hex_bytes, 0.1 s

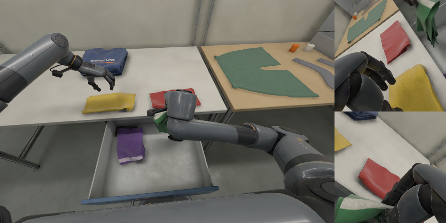R 10 434 347, -2 99 11, -9 -12 99, 5, tips 16 31 124, 24 52 126, 6 53 125, -13 47 120. L -310 419 477, 3 100 0, -96 3 -27, 42, tips 17 -18 124, 26 -76 125, 6 -76 125, -15 -76 121. Base. Head -5 52. Camera 1365, 0 79 61, 100 0 0

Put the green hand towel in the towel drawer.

7E17EE8707877FC7FFFFF8008008008008008008008008008008008008008008008008008008F1800800800800800800800800800800800800800800800800800
